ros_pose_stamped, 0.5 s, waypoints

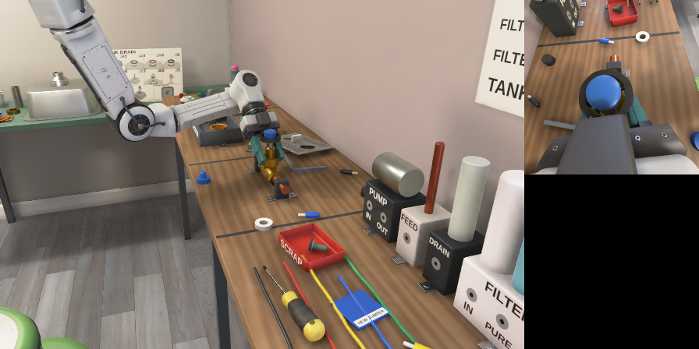R 782 -6 79, 6 -71 -71, -100 -9 0, 45. Camera 408 -967 497, 31 86 -41, 94 -35 -1
pose: {position: {x: 0.7820, y: -0.0055, z: 0.0787}, orientation: {x: 0.681, y: -0.623, z: 0.281, w: 0.261}}
gripper: {position: 0.0452}

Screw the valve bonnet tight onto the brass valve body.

pose: {position: {x: 0.7806, y: -0.0048, z: 0.0783}, orientation: {x: 0.529, y: -0.757, z: 0.218, w: 0.316}}
gripper: {position: 0.0354}
